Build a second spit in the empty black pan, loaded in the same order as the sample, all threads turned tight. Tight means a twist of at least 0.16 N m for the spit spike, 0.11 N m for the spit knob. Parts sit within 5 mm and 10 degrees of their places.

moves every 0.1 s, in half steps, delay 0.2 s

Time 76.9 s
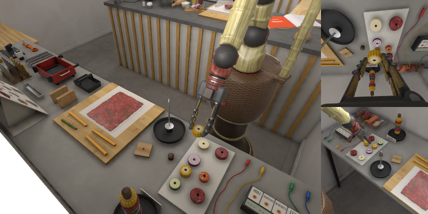C542 R529641383468586461577499436045e593504470

R477466531
R494490509500506500500
hold
hold
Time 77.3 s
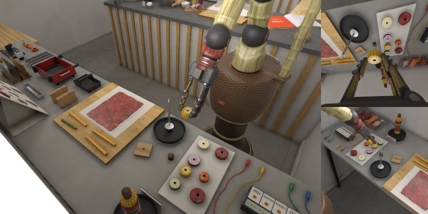C542 R522632392465587465570499428045e595501476

R500496504
hold
hold
R499496506
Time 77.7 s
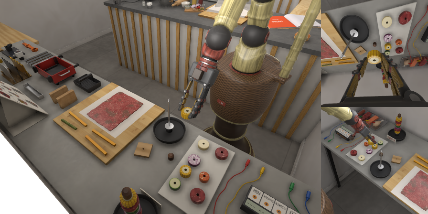C542 R522632391464587465569500428045e595501476

R499496506
hold
hold
hold
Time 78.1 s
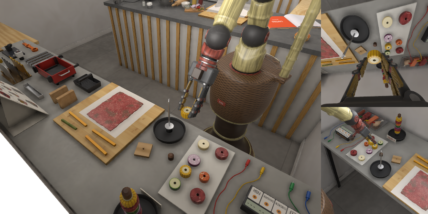C542 R521632392464587465569500428045e595501476

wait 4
R500496504504500507500e496498490
R500496504506500513500e501498487
R499494503505500516500
R499492503502498515500
